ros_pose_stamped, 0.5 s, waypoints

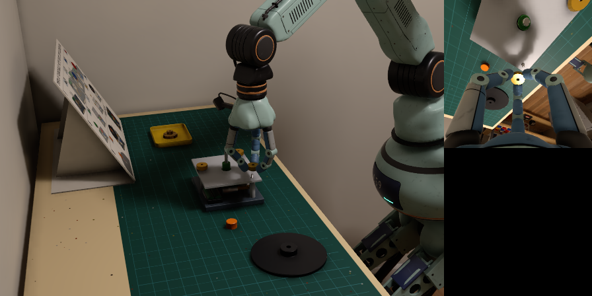R 469 225 99, 0 -1 -100, -100 -8 0, 19, tips 0 -17 146, 15 9 146, -16 9 146. Base. Camera 779 1306 621, -20 -90 -40, -97 23 -3
pose: {position: {x: 0.4690, y: 0.2252, z: 0.0994}, orientation: {x: 0.736, y: -0.677, z: 0.000, w: 0.003}}
gripper: {position: 0.0189}
thumb: {thumb_x: 0.0000, thumb_y: -0.0172, thumb_z: 0.1460}
index: {index_x: 0.0146, index_y: 0.0088, index_z: 0.1460}
middle: {middle_x: -0.0159, middle_y: 0.0086, middle_z: 0.1459}
base: {forward: 0.0000, left: 0.0000, turn_left: 0.000}

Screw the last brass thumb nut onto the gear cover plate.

pose: {position: {x: 0.4671, y: 0.2100, z: 0.0885}, orientation: {x: 0.753, y: -0.658, z: -0.001, w: 0.004}}
gripper: {position: 0.0042}
thumb: {thumb_x: 0.0000, thumb_y: -0.0056, thumb_z: 0.1407}
index: {index_x: 0.0009, index_y: 0.0002, index_z: 0.1380}
middle: {middle_x: -0.0026, middle_y: 0.0010, middle_z: 0.1389}
